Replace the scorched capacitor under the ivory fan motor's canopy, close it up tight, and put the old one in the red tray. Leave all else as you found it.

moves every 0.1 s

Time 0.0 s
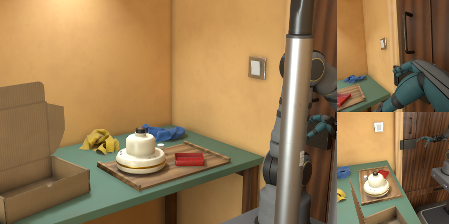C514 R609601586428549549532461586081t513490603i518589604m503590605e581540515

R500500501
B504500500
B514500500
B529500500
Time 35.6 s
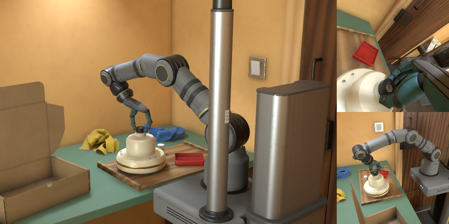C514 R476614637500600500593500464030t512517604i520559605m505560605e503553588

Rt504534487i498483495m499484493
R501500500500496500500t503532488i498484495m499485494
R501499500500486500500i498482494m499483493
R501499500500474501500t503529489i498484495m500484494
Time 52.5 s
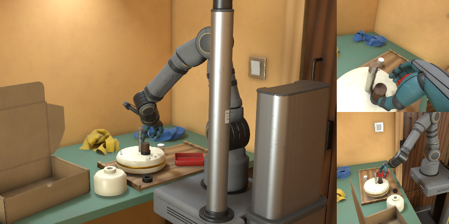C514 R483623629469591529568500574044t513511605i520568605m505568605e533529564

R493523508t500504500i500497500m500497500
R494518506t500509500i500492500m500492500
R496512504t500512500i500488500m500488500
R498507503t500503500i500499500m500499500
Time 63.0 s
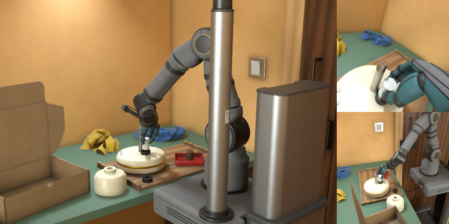C514 R481625631469592523561501579022t512523604i520558605m505557605e530530565

R500511500t502509498i499495499
R500511501
R500510501
R500507500
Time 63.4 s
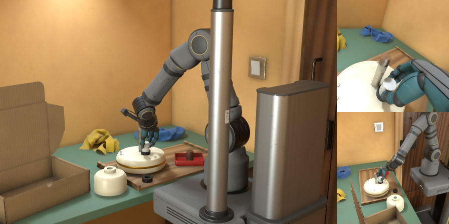C514 R481628630470593521561502579022t513523604i520558605m505557605e528531567

hold
hold
hold
Rt500504499i499497499m500498499
Rt499500500i500499500m500499500
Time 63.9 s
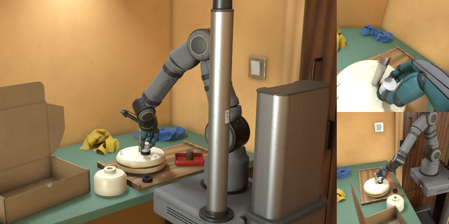C514 R481629630470593522561502579022t513523604i520558605m505557605e528531567

Rt500499500i500501500m500501500
Rt500499500i500502500m500502500
Rt500498500i500503500m500503500
Rt500497500i500503500m500503500
Rt500492500i500506500m500507500
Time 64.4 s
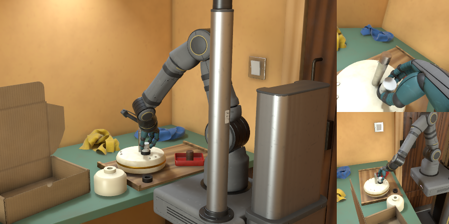C514 R481629630470593521561502579028t513520604i520561605m505560605e528531567

hold
hold
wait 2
Rt500499500
R501497501
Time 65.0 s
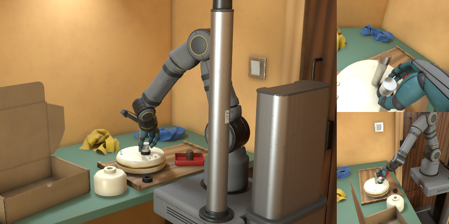C514 R481629630470593521561502579041t513513604i520566605m505566605e528531567

R503493500
R505486497t500494500i500505500m500506500
R507477495500498499500i500506500m500507500
R503473488499494496500t500495500
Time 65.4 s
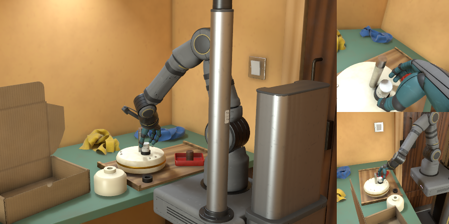C514 R482625629470593521561502579049t513509604i520570605m505570605e531530565

R492475479498489493500
R479482469498484491500
R468490462497482491500
R463494458497481490500
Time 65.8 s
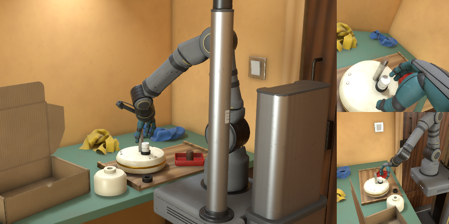C514 R477618620475596515547498588053t513506604i520572605m505573605e535529560

R461496457497482490500
R461496457497482490500
R462497458497482491500
R464501461497481491500
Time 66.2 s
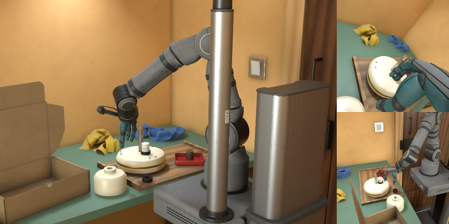C514 R463617604485599507527497596053t513506604i520572605m505573605e531530560

R468508465497481491500
R474517473497482491500
R482526482497483491500
R490528490498486493500
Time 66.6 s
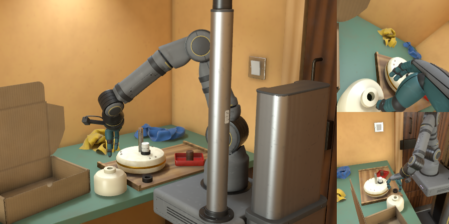C514 R454621593495600502505498600053t513506604i520572605m505573605e523532562

R496524496498490495500
R499515499
R500507501499498499500
hold
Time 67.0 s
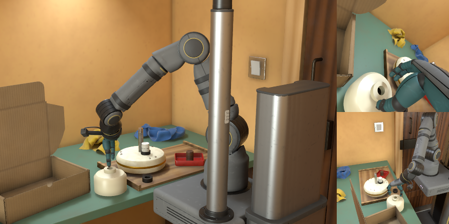C514 R453628592500600500496500600053t513506604i520572605m505573605e519533564

hold
hold
R501503501
R501507501
R500513501
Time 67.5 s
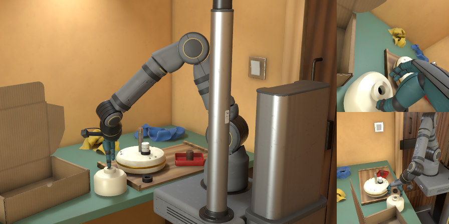C514 R453629592500600500495500600053t513506604i520572605m505573605e518534564

R500516501t500504500i500497500m500497500
R500516501t500510500i500491500m500492500
R501513501t500512500i500488500m500488500
Rt500505500i500498500m500499500
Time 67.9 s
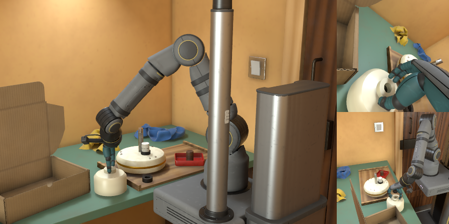C514 R453635592500600500496500600038t513514604i520564605m505565605e515535566

Rt501519496i499492498m500493498
Rt503535487i498483496m500486495
R500500501t505542479i497476493m499479492
Ri497475493
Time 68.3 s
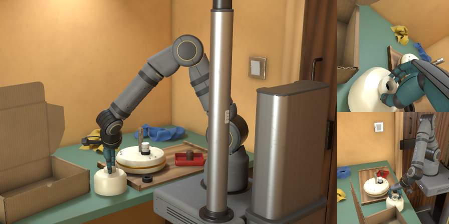C514 R453635592500600500495500600031t512520604i520564605m505563604e515536566

R500499501t505539481i497474492m500479492
R500494501t504532487i498478494m501483495
R501487501500499500500t503525492i499483497m500487497
R501473501500496500500t503519495i499488498m499491498
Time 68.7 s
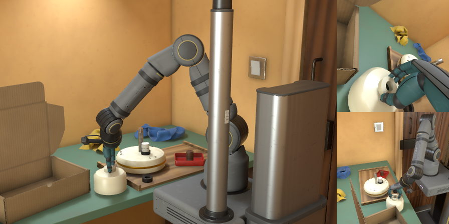C514 R453634592500600500495500600031t512519604i521563605m505563605e516535565

R501461502500491500500t502513497i499491499m500494499
R502447505500486500500t502510498i499493499m500496499
R505440510500482500500t501508498i499494499m500497499
R510438519500480500500t501512498i498491499m500495499
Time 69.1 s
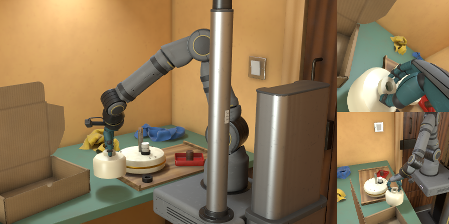C514 R453618594500600500481500598033t513517604i521563605m505563605e528530561

R515441528500479500500t502520495i498488498m500492498
R519449538500479500500t503530490i498483496m500487496
R523457546500478500500t503532488i498482495m500487495
R526467553500479500500t503531489i498481495m500486496
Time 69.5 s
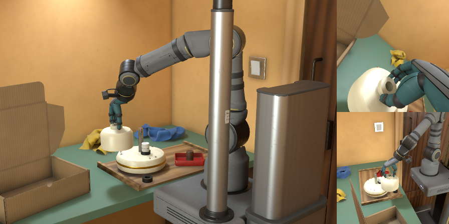C514 R459599605500600500457500590031t513518604i520563606m505562605e542528554

R529474557500480500500t503529490i498482495m500487496
R530479559501481500500t503527491i498483495m500488496
R530482559501482499500t503523493i498487497m500490497
R528487555501483499500t503519495i498489498m500492498
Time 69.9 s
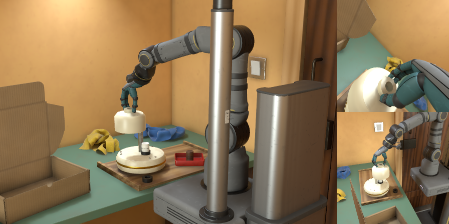C514 R469591625499600500437500578032t512518605i521562605m505562605e545528555

R524493547501484500500t502517496i499490498m500494498
R516502532501487500500t502515497i499491499m500494499
R508508517501491500500t501514497m500495499
R503509506i498490498
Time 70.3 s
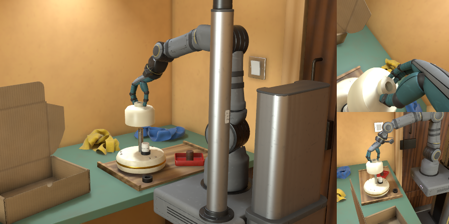C514 R476590637500600500426500567033t513517605i521563606m506562605e542528559

hold
Rt502516496m500494498
R500500500t502518496i499489498m500493498
Rt502520495i499488498m499492498
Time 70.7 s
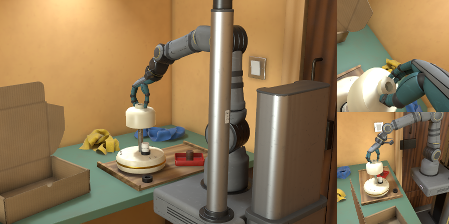C514 R476592638500600501425500566032t513517605i520563606m505562605e542528560

Rt502522494i498487497m499491497
hold
R500502500t502521494
R500507500i499487497m501492498
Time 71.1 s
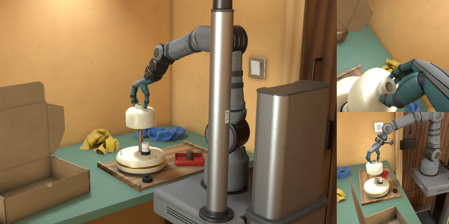C514 R476592637500600501425500566032t513517605i520563606m504561605e542528560

R500515500t502523494
R500525500
R500533500
R500536501t502518495i498489497m500493498
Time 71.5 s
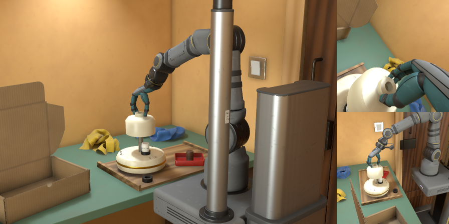C514 R476601637500600500425500566032t513518605i521563606m506562605e541528561

R501532501t501513497i499491498m500495499
R501525501
R501519500t502516496
R500516500t502518496i498490498m499494498
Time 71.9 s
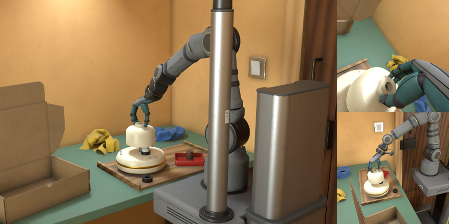C514 R476610637500600501425500566033t513517604i521563605m506562605e538529563

R500517501i498489498m499493498
R500518501t502519496
R500517501t501510498i499494499m500496499
R500515500t500499500i501500500m501500500
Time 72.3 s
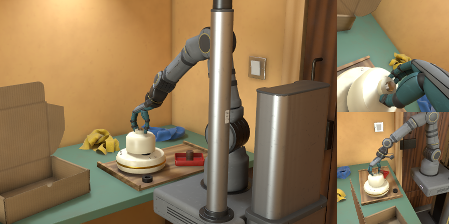C514 R476616637500600501425500566033t513517605i520563605m505562605e535529565

R501510500i500501500m501501500
Rt500499500i500502500m500502500
R500501501t500499500i500502500m500502500
Rt500497500i500503500m500503500
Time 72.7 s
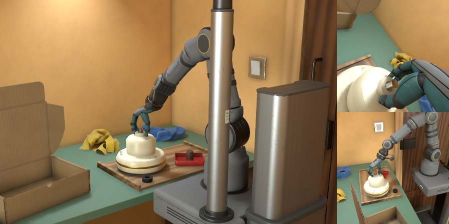C514 R476618637500600501425500566038t513515605i521565605m505564605e534530566

Rt500491500i500508500m500508500
Rm500508500
hold
hold
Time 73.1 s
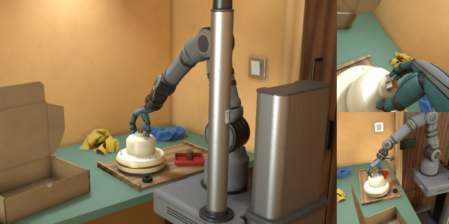C514 R476618637500600501425500566053t513507605i521573606m505572605e534530566

R500494500
R500487500499499500500t500501500i499498500m500498500
R500475500499496500500t500507500i499497500m500497500
R501468499499492500500t500501500i500498500m500498500
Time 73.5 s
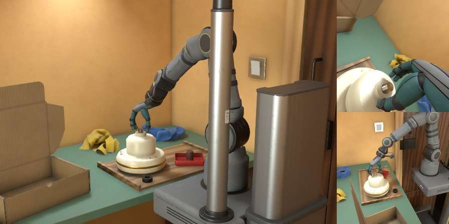C514 R476614637500600500424500565050t513508605i520571606m505571605e535529565

R502471493500487500500t500507500i500497500m500496500
R504481484500482500500t500498500i500500499m500501500
R506496474500478500500i500501500m500501500
R508508467500477500500i500501500
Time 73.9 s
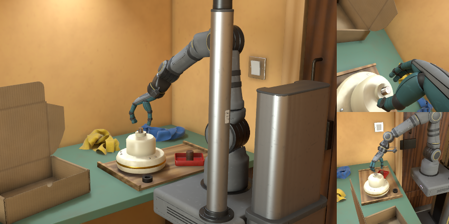C514 R477607631500600500411500546049t513509605i520571605m505570605e540529562

R509518462500476500500
R509522460499476500500
R508524461499476500500
R508526463499477500500
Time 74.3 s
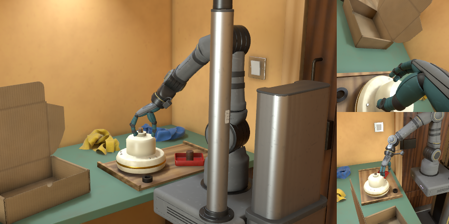C514 R480614617500600500402500519050t513508605i520571605m505570605e544528559

R507529467500477500500
R507532472500477500500
R505535477500477500500
R504537482500477500500
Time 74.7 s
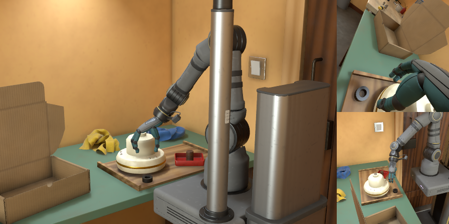C514 R482624608500600500400500494050t513508605i520571605m505570605e541528561

R503540487500477500500
R502540492500478500500
R501534497500482500500
R500524499500488500500
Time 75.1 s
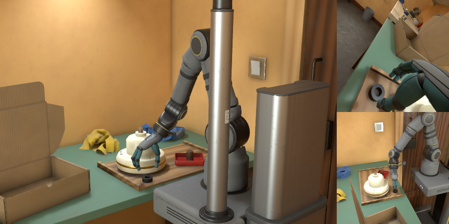C514 R483639604500600500406500467050t513508605i520571605m505570605e530531570

R501513500500494500500
hold
hold
hold
R500504501
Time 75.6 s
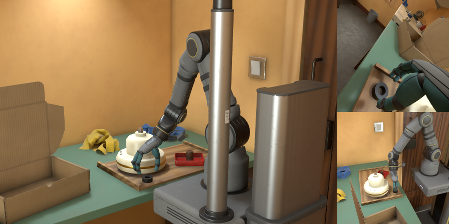C514 R483641604499600500407500464050t513508605i520571605m505570605e527533573

R499508501
R499514501
R499517500t500502500i500497500m500497500
R500516500t500508500i500491500m500492500
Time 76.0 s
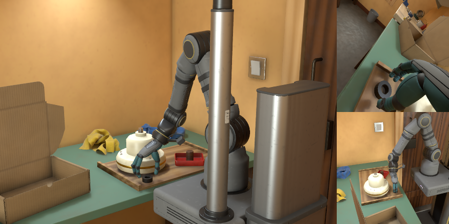C514 R483645604500600500407500464049t513508605i520570605m505570605e524534575

R500513500t500512500i500488500m500488500
R500507501t500504500i500496500m500495500
R500503501t501512498i499494499m500494499
Rt503528491i499487497m500488496
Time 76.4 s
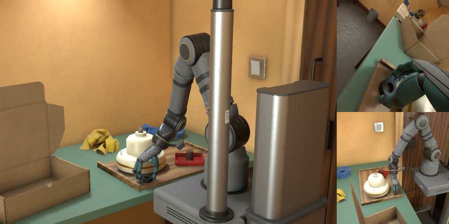C514 R483648604500600500407500464032t513517605i520561605m505561605e522536577

Rt505542480i498479493m499479491
Rt505542478i497477492m499478490
Rt504541479i497476491m499476489
R500495500500499499500t504537482i498478492m500478490
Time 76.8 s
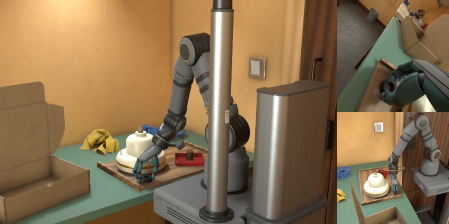C514 R483648604500600500407500464027t513521604i520560605m505560605e522536577

R500488500500498500500t503533486i498481494m500481493
R500476501500492500500t502527490i497486496m499485495
R500466501500486500500t501519494i497490498m498489497
R500459502500480500500t501513497i498493499m499492498
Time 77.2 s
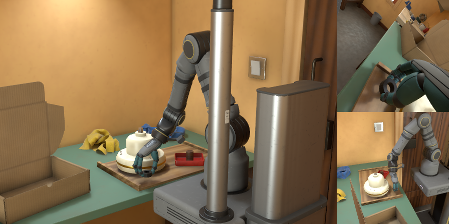C514 R483642604500600500410500456028t513519604i520559605m505561605e525533574

R500457502499478500500t501510498i499494499m500493498
R500458504499477500500t501508498i499495499m500494498
R499460506499478499500
R499463508500478499500t501515497i499493499m500492498
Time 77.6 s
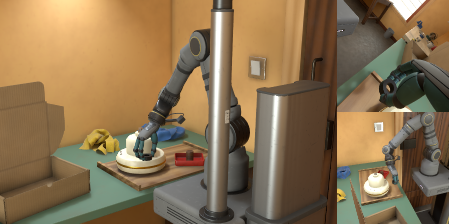C514 R483627605499600500425500434029t513518604i520559605m505560605e529532571

R498465510500478499500t502524493i499489497m500488496
R497467513500477500500t503534487i498483495m499483494
R497469516500477500500t503532488i498484495
R496473520499477500500
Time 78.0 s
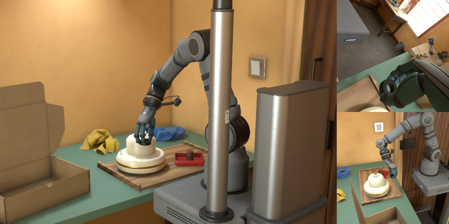C514 R482615609500600500445500416027t513519604i520558605m505559605e527532572

R495477523499478500500t502529490i499486496m500485494e479511515
R493482528500478500500t501525492i499488497m501487496
R492487533500478500500t501520494i499490497m501490496
R492491538500478500500t500516496i499493498m500492497
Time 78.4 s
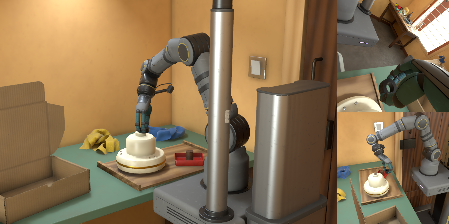C514 R480608618500600500470500405028t513519604i521558605m506560605e520537579

R491495542500478500500t500512498i499495499m500494498
R491496543500478500500t500510498i499496499
R491498541500479500500t501513497i499495499m500493498
R493502531500482500500t502519495i499492498m499491497
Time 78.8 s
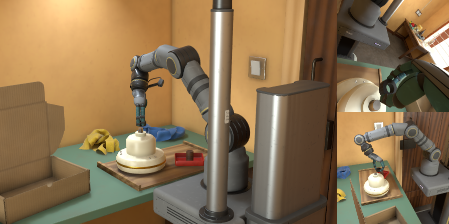C514 R477606632500600499496500400029t512518605i520559605m506560605e511549591

R496506519500487501500t502523493i498489497m499488496
R499506508501492501500t503526492i498488497m499486495
Rt503527491i498487497
hold
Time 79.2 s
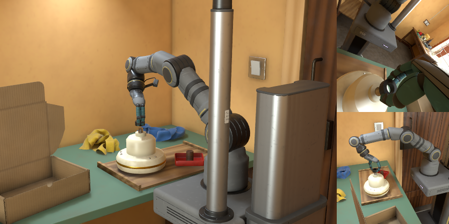C514 R476608637500600500509500400028t513519604i520558605m505560605e509555596

Rt502526492
Rt502524493i499488497m500487496
R500500500t502520494i499491497m500490496
R501504501t501518496i499492498m500491497
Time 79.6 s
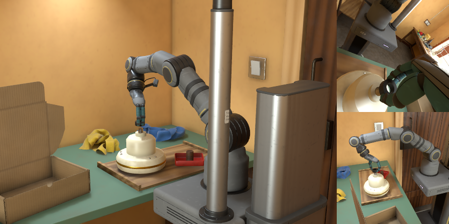C514 R476608637500600500509500400028t513518604i520558605m505560605e509555596

R502508501t501515496i499494498m500492497
R502511501t501515497e504500504
R502511500e505499504
R501511500t502520495i499491498m500490497
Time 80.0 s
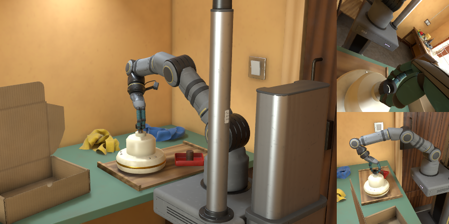C514 R476611637500600500509500400029t512518605i520558605m505560605e510555597

R501510500t502524493i498489498m500488496
hold
hold
R500501501t502521494i499490497m500489496
Rt502519495i499491498m500490497
